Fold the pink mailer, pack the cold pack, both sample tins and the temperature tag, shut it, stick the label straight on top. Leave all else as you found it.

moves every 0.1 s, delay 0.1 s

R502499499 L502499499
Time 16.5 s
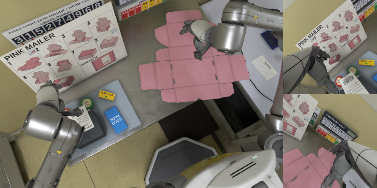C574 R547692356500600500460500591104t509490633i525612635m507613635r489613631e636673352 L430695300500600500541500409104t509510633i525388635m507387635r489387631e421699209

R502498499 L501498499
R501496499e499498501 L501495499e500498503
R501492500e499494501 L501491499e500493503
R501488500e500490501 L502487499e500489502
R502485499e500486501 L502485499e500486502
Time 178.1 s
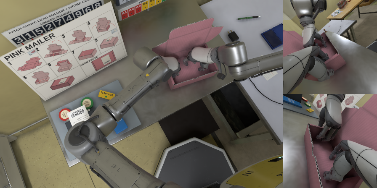C574 R559738353500600501410500543030t513518634i517580635m507547579r489543571e668668341 L529735340495600499406495467005t518457631i525436634m506435633r488435630e461670263

Lt500501500
L501502500i500499500m500498500r500498500
Lt500499499i500499500r500498500
Lt500501499i500497500m500496500r500496500
Lt498509500i500492501m500492501r500492500
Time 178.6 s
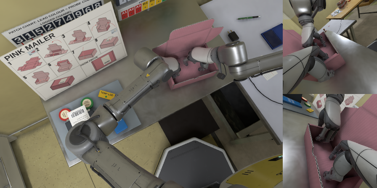C574 R559738353500600500410500543030t513518634i517580635m507547579r489543571e668668341 L530737340495600498406495467010t517460632i525435634m506433633r488433630e461671263

Lt497517501i500488501m500488502r500489501
Lt497518502i500488501m500488502r500489501
Lt498511502m500493501
Lm500498501
L500497500
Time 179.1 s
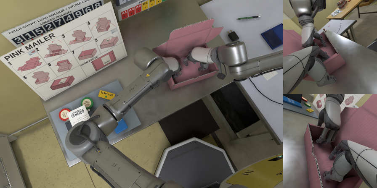C574 R559738353500600500410500543030t513518634i517580635m507547579r489543571e668668341 L530737340495600498406495467043t514479634i525420635m506419635r488419631e461671263

L500483499
R502506499 L500467499500499500500
R502487499 L500459499501497500500
R502464499e504476511 L501460498501494498500
R501445499t500499500i500502500m500500502r500500501e504463516 L501467495501490497500
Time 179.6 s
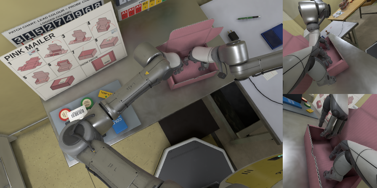C574 R559735354500600500410500543030t513519634i517582635m507547579r489543571e669667342 L530724340495600499407495464044t514479634i525420635m506419636r488419631e458666263

R502442498501499500500e504461515 L502475492501484496500
R508451498504495502500m500500501e512465509 L501487493501473497500
R516463500508490503500e522473501 L501496497501463499500
R522479502511487504500e530484493 L501501499500458500500
R524490503512486505500e532491488 L502501500500457500500
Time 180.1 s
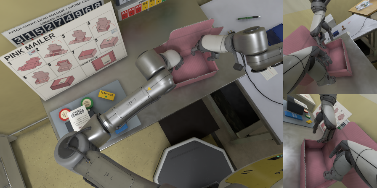C574 R563711354496600508406494535031t513518634i517584635m507547580r489543572e675650346 L530715339500600500432500427044t514479634i525420635m506419636r488419631e456669255

R524498503512486506500 L502501500501457500500
R524500503513486506500 L502501499501458501500
R523501503513486505500 L501501499500458501500
R523500503513486505500 L501501499500460501500
R523500504512486505500 L501501499500474501500
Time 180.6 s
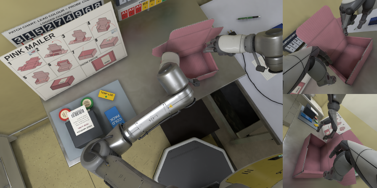C574 R574710357482594528402480507031t513518634i517584635m507547580r489543572e692648338 L530715339501600500501500400044t514479634i525420635m506419636r488419631e469688251

R523501504512486506500 L501501499500489502500
R522501504512486506500
R521500504513486505500
R521499504513486505500 L499500498
R521499504513486505500
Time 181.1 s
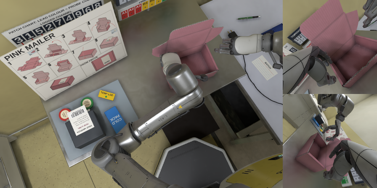C574 R585709360465584542407472477031t513518634i517584635m507547580r489543572e705646328 L530715339500600500517500401044t514479634i525420635m506419636r488419631e476693253

R521499504513486506500
R520499504512486506500
R520499505512486505500
R519499505513486505500
R519498505513486506500
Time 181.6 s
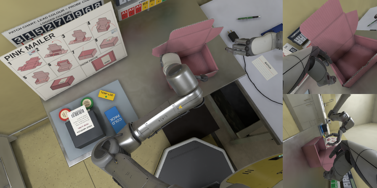C574 R597708363444567548421473445031t513518634i517584635m507547580r489543572e715647318 L530715339500600500517500401044t514479634i525420635m506419636r488419631e476693253

R519498505513486506500
R519498505513486505500
R518498504512487504500
R511498502507492503500
hold
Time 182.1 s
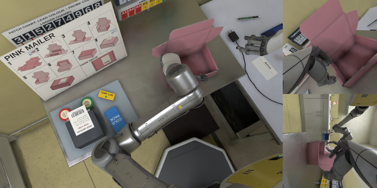C574 R605706366428553546437480425031t513518634i517584635m507547580r489543572e717647315 L530715339500600500517500401044t514479634i525420635m506419636r488419631e476693253

hold
hold
R499499499
R499499499 L499499498
R498499499 L499498498
hold
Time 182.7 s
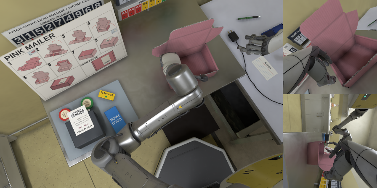C574 R605706366428552546438480424031t513518634i517584635m507547580r489543572e717648315 L530715339500600500517500401044t514479634i525420635m506419636r488419631e476693253

hold
hold
L500502499501494500500
L499505500501487500500
L499507500501483500500
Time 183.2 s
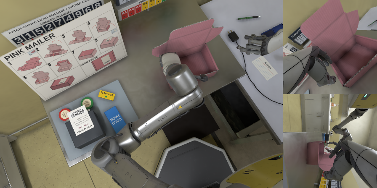C574 R605706366428552546438480424031t513518634i517584635m507547580r489543572e717648315 L530716339500600500522500403044t514479634i525420635m506419636r488419631e478695253

L500506500501483500500
L500507500501484500500
L499507500501485500500
L499509500501490501500e509504503
L500510500
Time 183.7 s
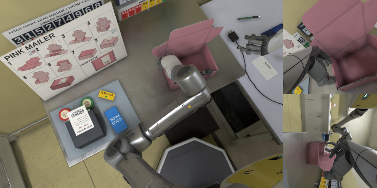C574 R605706366428552546438480424031t513518634i517584635m507547580r489543572e717648315 L530719339500600502547501412044t514479634i525420635m506419636r488419631e486700254

L499512499
L499515498500500500500
L498515498
L498512499
L498498499t500501501i500499501
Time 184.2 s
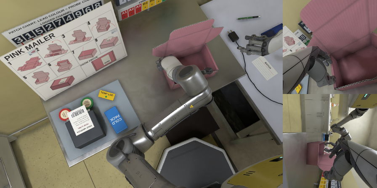C574 R605706366428552546438480424031t513518634i517584635m507547580r489543572e716648315 L530721339500600502550501414043t514479633i525419635m506419636r488419631e487700254

L498484499501501501500
L495479496502508501500
L492484492501515500500e476488493
L490491489500518500500e470486488
L489493490500518500500
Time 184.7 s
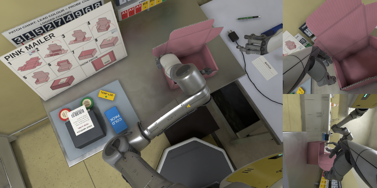C574 R605706366428552545438480424031t513518634i517584635m507547580r489543572e717648315 L528716339499600502541502409045t514480634i525418636m506419636r488419631e482698254

L489494492500519500500
L489494492499519499500
L489494492499519499500
L489494491500518499500
L490494491500518499500
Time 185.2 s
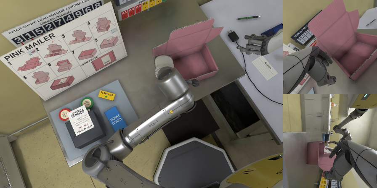C574 R605706366428552546438480424031t513518634i517584635m507547580r489543572e717648315 L523713335500600501509501400045t514480634i525418636m506419636r488419631e468690246

L489493491500519500500
L489493492500519500500
L489494492499517499500
L493496495499511499500
hold
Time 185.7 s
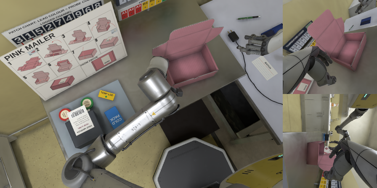C574 R605706366428552546438480424031t513518634i517584635m507547580r489543572e717648315 L518710331500600500477500403045t514480634i525418636m506419636r488419631e457680240

hold
hold
Lt499503501i499496501m500504498r500501500
Lt498512501i497486501m499519486r500515493
Lt496521500i495480500m500532465r500533475
